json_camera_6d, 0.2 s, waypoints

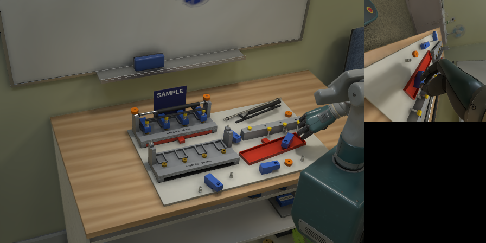R 438 45 1834, -35 39 85, -82 32 -48, 4, tips 15 36 124, 24 55 125, 6 55 125, -10 40 66, -21 39 59. Camera 1197, 4 -80 -60
{"arm": {"position": [0.438, 0.045, 1.834], "rotation": [0.457, 0.865, -0.205, -0.818, 0.319, -0.479], "gripper": 0.004, "thumb": [0.015, 0.036, 0.124], "index": [0.024, 0.055, 0.125], "middle": [0.006, 0.055, 0.125], "ring": [-0.010, 0.040, 0.066], "little": [-0.021, 0.039, 0.059]}}

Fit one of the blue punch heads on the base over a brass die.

{"arm": {"position": [0.430, 0.042, 1.837], "rotation": [0.535, 0.806, -0.252, -0.777, 0.353, -0.521], "gripper": 0.034, "thumb": [0.015, 0.020, 0.124], "index": [0.024, 0.074, 0.125], "middle": [0.006, 0.073, 0.125], "ring": [-0.010, 0.040, 0.066], "little": [-0.021, 0.039, 0.059]}}
